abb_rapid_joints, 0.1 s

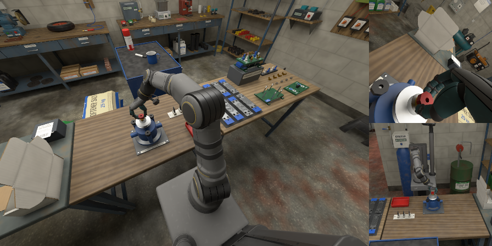R joints 13 22 21 88 30 63 -85, 492 136 186, 0 -2 -100, 17 98 -2, 23, tips 15 19 105, 20 54 105, 5 56 105. Torso joints 513. Base. Camera 6 124 659, 56 -28 -78, -45 -89 0
MoveAbsJ [12.6,22.1,21.3,88.3,29.8,63.1,-85.3], vmax, fine, tool0;
g_MoveTo 22.8;
Set_thumb [15.3,19.4,104.6];
Set_index [20.3,54.1,105.0];
Set_middle [5.5,55.6,104.7];
Set_torso [512.7];
Set_base [0.0,0.0,0.0];

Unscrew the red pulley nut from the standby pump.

MoveAbsJ [8.8,40.3,25.4,62.2,18.7,91.5,-107.7], vmax, fine, tool0;
g_MoveTo 8.0;
Set_thumb [13.3,27.4,102.6];
Set_index [19.3,51.1,104.0];
Set_middle [5.5,52.6,103.7];
Set_base [0.0,-0.1,0.0];
